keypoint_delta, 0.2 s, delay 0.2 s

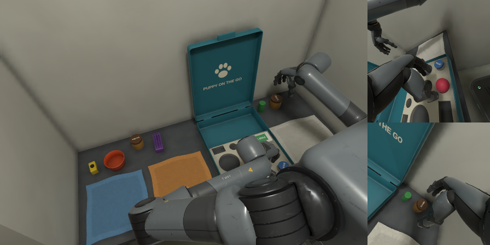R 390 752 806, 0 100 -1, -31 1 95, 80, tips 17 -2 124, 28 94 125, 6 95 125, -17 95 121. L 238 805 452, 0 100 1, -76 1 -65, 58, tips 17 -9 124, 27 -84 124, 6 -84 124, -13 -41 66. Base. Camera 930, -7 76 64, 100 9 0

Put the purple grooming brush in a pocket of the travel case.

R500500500501500495498500504t500500500i500500500m500500500r500500500 L452486516510500483486501517t500501500i500499500m500499500r500500500 B500500500
